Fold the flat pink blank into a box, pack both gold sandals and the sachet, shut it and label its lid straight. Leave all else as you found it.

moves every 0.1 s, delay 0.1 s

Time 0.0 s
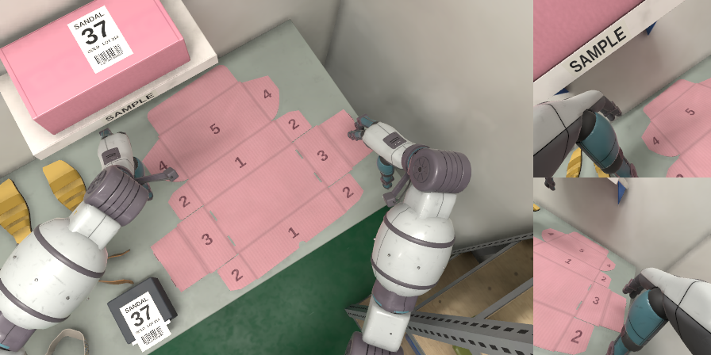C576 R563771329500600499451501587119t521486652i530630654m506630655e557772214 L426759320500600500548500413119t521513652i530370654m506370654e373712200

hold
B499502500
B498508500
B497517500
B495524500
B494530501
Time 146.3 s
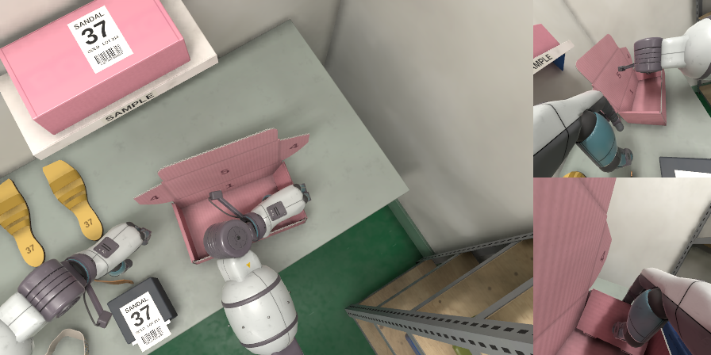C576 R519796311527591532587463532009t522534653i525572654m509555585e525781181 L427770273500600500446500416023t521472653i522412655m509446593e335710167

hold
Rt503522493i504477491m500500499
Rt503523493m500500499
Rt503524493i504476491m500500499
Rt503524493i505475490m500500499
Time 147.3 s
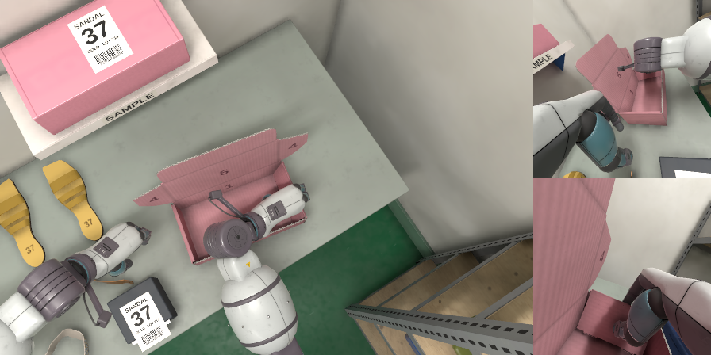C576 R518796312527591532587463532007t522536652i524571654m509555582e525781181 L427770273500600500446500416023t521472653i522412655m509446593e335710167

Rt505528490i506471487m500501499
Rt505529489i506471486
hold
R500503500501501498500t504531489i506469485m500500499
R500504500
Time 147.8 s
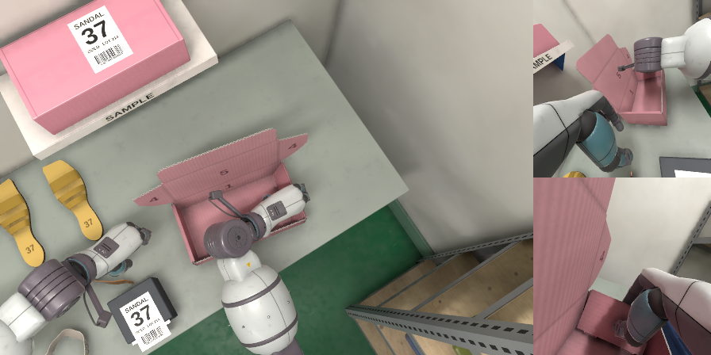C576 R519796312527591532587463532007t522536652i524570654m509556581e525781181 L427770273500600500446500416023t521472653i522412655m509446593e335710167

R500505500501501497500t505532488i506468484m500500498
R500505501501501497500
R500507501500501497500 L500501501
R500508501500501498500
R500510501
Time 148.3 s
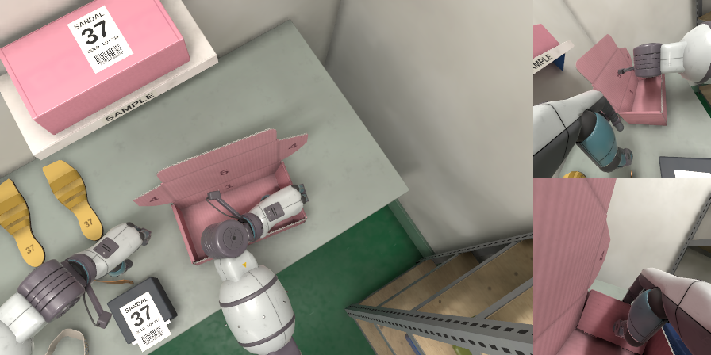C576 R519796312531589534586458530005t522537652i525570654m509556579e524781181 L427770273500600500446500416023t521472653i522412655m509446593e336710168

R501512501
Rt503533487
hold
R500512501
hold
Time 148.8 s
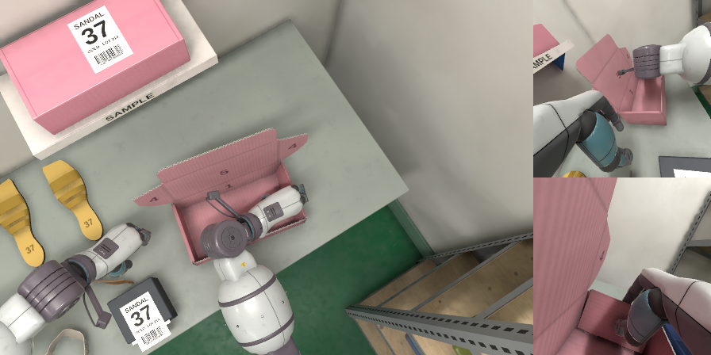C576 R519797312532588534586458529004t522538652i525570653m509556578e524781181 L427771273501600500446500416023t521472653i522412655m509446593e336710167

hold
R500514501t503529489i505471486
R500517501t503524492i504476489
R500519501t502520494i503479492
R500521501t502518495i504482493
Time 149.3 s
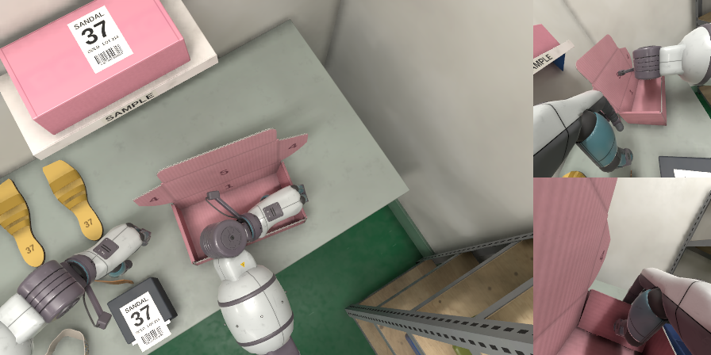C576 R519797312533588534586457529004t522539652i524570653m509557577e524781181 L427770273501600500446500416023t521472653i522412655m509446593e336710167

Rt501515496i503483494
Rt501511496i502484494
Rt500507498i501485495
R501519501t500506498i502486495
hold
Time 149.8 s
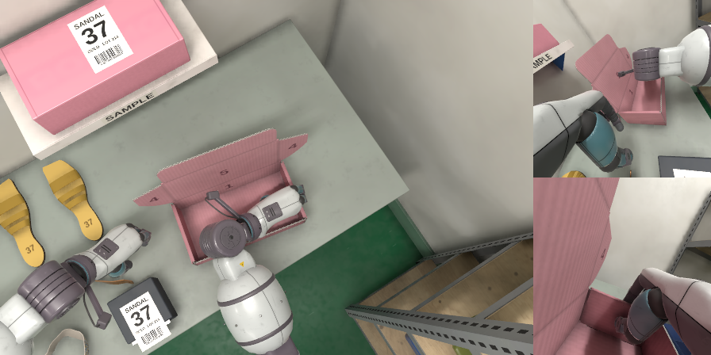C576 R519798311533588533585457529000t522544651i524571654m509556576e523781181 L427771273501600500446500416023t521472653i522412655m509446593e336711167

Rt500506498
Rt500505498i502486495
Ri502487495
hold
hold
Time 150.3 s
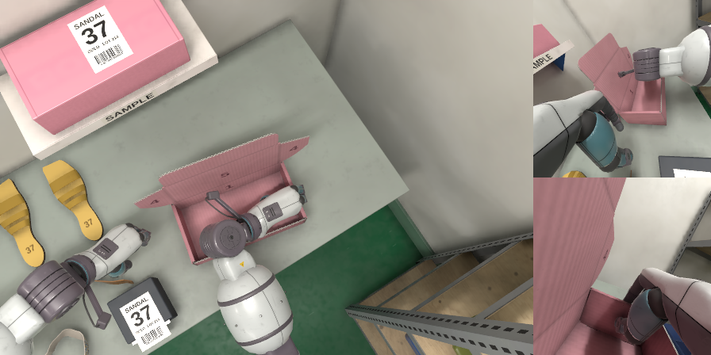C576 R519798312533588533585457529000t522544651i524571654m509556576e524781181 L427770273501600500446500416023t521472653i522412655m509446593e336711167

R501511501t501514495i504478491m500499504
R501506501t503524490i506469485
R501501501t503525489i506468484m500500503
R500497501t503527489i507466484
R500496501i506467484
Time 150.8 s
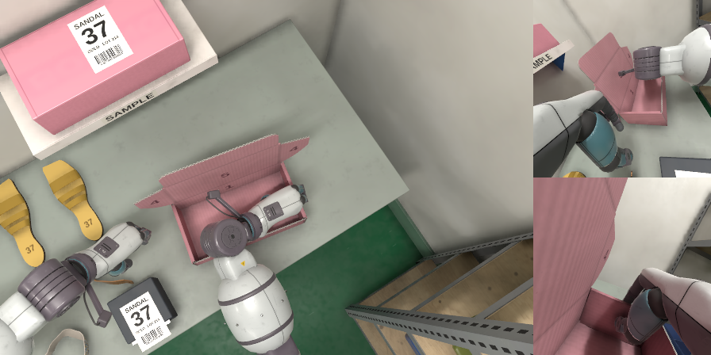C576 R519798312533589532586458530000t523544650i525569653m509556578e524781181 L427771274500600500446500416023t521472653i522412655m509446593e335711168

R500496500t503528488
R500499499
R500500499
hold
hold
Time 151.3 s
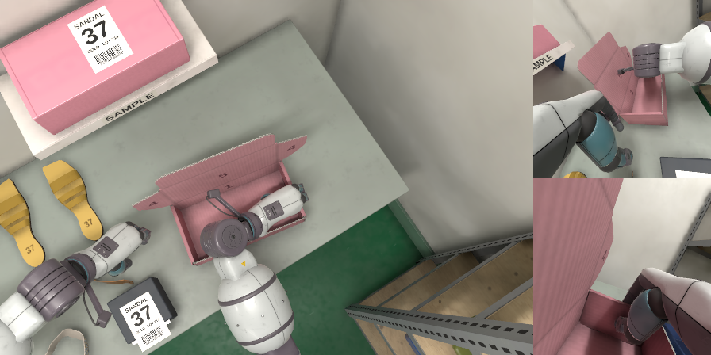C576 R519795312532589533586458529000t522544651i525568654m509556579e523781181 L427770274500600500446500416023t521472653i522412655m509446593e335710168

hold
hold
hold
R501502498
R501503497
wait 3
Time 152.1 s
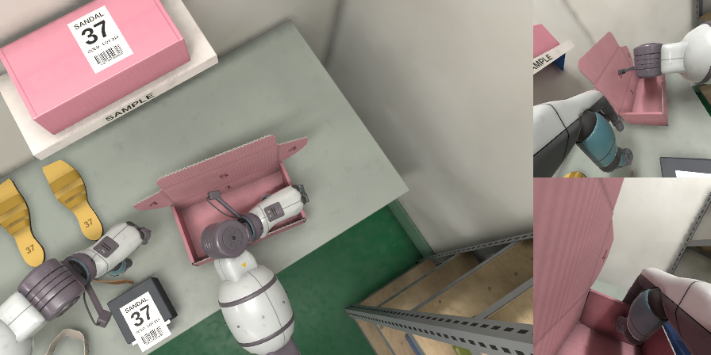C576 R519796311532589533586458529000t522544651i525568654m509556579e524781181 L427770274500600500446500416023t521472653i522412655m509446593e335710168

R501504500t503526490i505471486e505499500
R501507500t502521492i504476489m500500499
R501509500t502518494i503479491
R500509499t501515495i502481492
R500511499t501513496i503483493
R500514499t501512497i503484494
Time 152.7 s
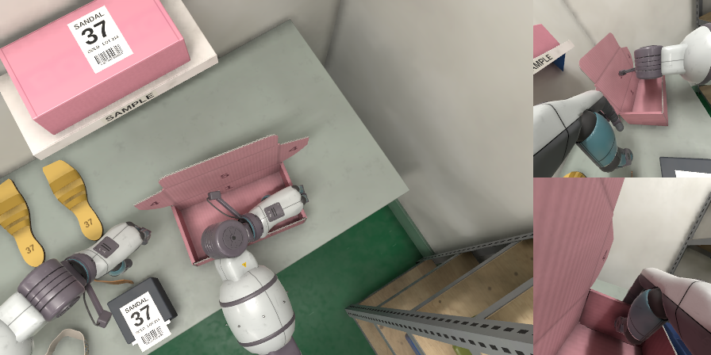C576 R519797312531589534586458529000t522544651i525568654m509556578e524781181 L427770273500600500446500416023t521472653i522412655m509446593e336710167

R501516499t501511497
R501518499t501510497i503485494
Rt500509497m500499501
R501519499i502485495
Rt500508498
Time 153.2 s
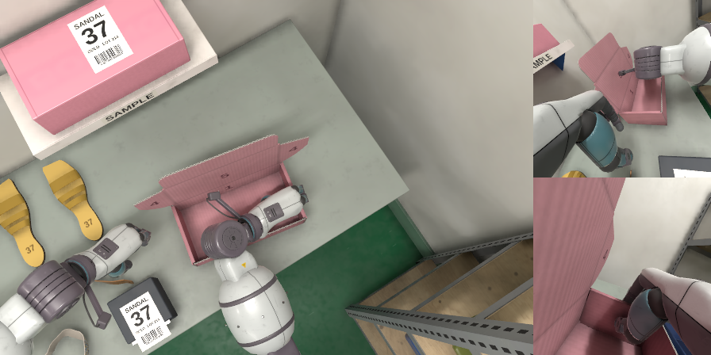C576 R519798311532589533586458530000t523544651i525569654m509557578e524781181 L427771273501600500446500416023t521472653i522412655m509446593e336710167

Ri502485495
hold
hold
R501514499t500504499i501492498m500499501
R501510499t500500499i499500500m500500501
R501506499t500499500i500500499
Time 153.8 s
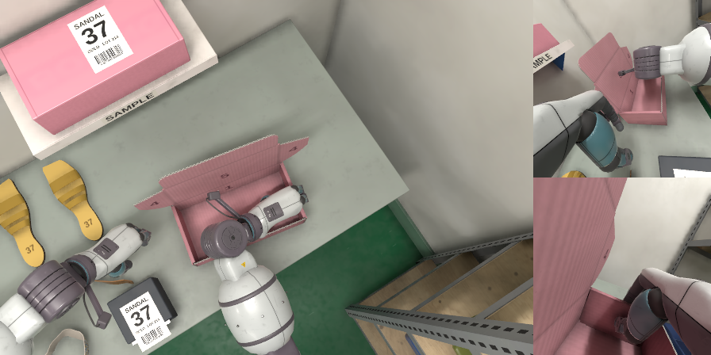C576 R519798311532589533586458530000t523544651i525571655m509558578e524781181 L427771273501600500446500416023t521472653i522412655m509446593e336711167

R500502499i500500499
R500499499t500499501
R501497499t500498500i500501500
R502496500500499503500t500494500i500505500m500499501
R502495500498498507500t499487501i498514500m500498505
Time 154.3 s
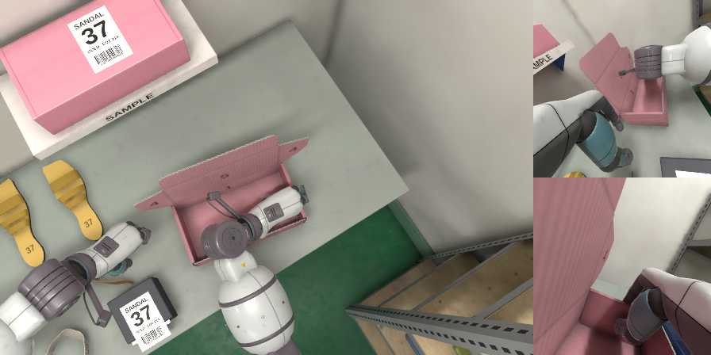C576 R519797311532589533586458530004t523541651i524573654m509557579e524781180 L427770274500600500446500416023t521472653i522412655m509446593e335710168

R503494500495497512500t499487502m500498509e503499501
R505493501493497517500t499492501m500499505e502499503
R506492502492496520500t499498501m500498505
R506490502492495520500m500498505
R505480501493495517500t500501500
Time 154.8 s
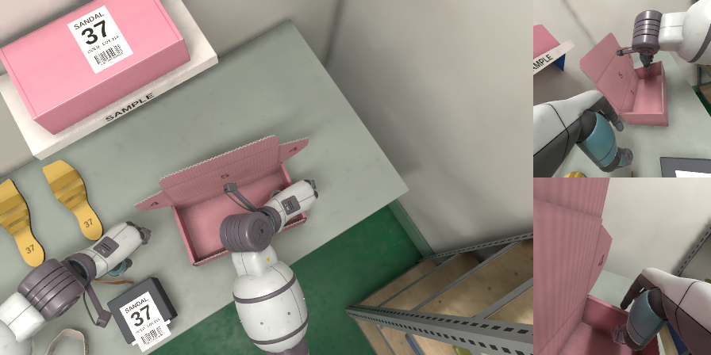C576 R519794312508596526591483537022t522529653i522586654m509555587e524781182 L427770274500600500446500416023t521472653i522412655m509446593e335710168

R504469500494495513500t500501500m500500503
R504468499497491506500m500501502e511494512
R506473498499486500500
R508479497501481496500
R509482496502478495500
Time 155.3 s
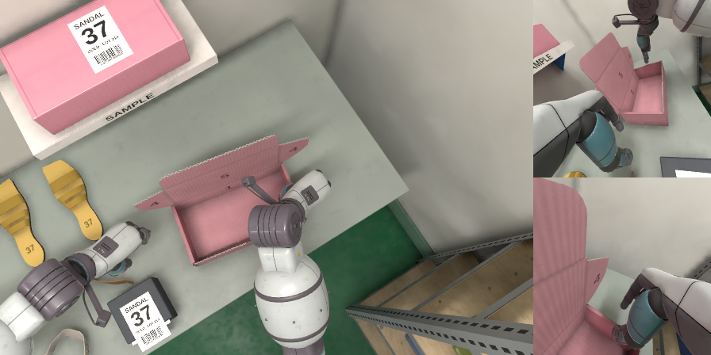C576 R521778311487598516584502554020t521530653i522586654m509554592e528778187 L427770274500600500446500416023t521472653i522412655m509446593e335710167

R509484495502477494500m499500501
R508484496502477494500
R508484496502477494500
R508485496502476494500e542489490
R508484496502476495500e543487491
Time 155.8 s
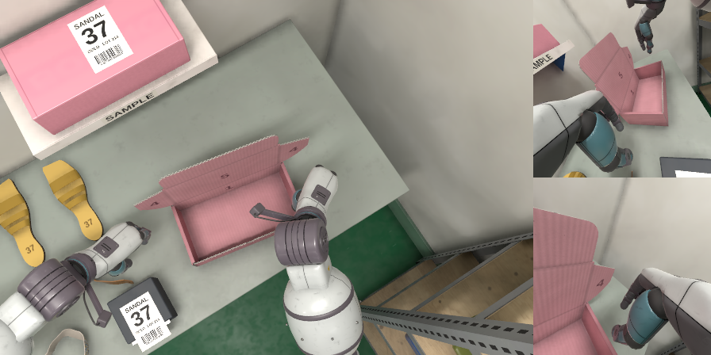C576 R525770309492598515558492581020t521530653i522586654m508554593e546775183 L427770274500600500446500416023t521472653i522412655m509446593e335710167

R508485496502478495500
R506491497502486497500
hold
hold
hold
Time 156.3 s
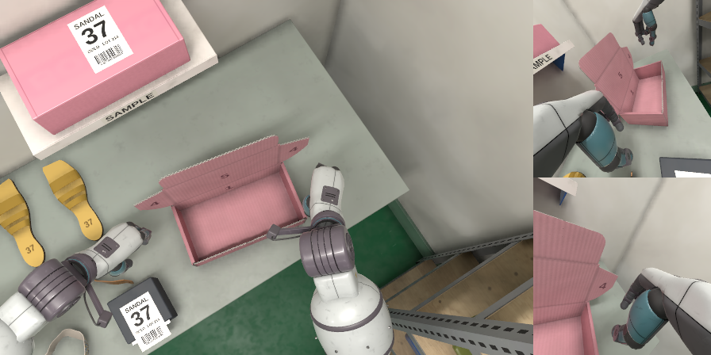C576 R528764308494598517530486594020t521530653i522586654m508554593e562770180 L427770274500600500446500416023t521472653i522412655m509446593e336710167

hold
R500501500
hold
R500501501
hold
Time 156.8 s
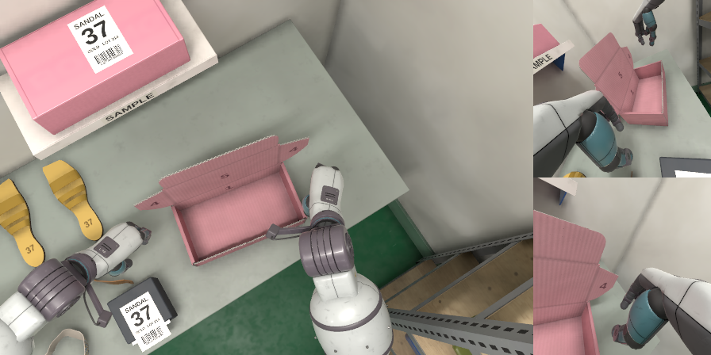C576 R528764308494598516531486594020t521530653i522586654m508554593e561771180 L427770274500600500446500416023t521472653i522412655m509446593e336710167

hold
R500500500
hold
Lt500504501i499494501
Lt500517502i499480502
Lt500529501i499472500
Lt501533498i500468496
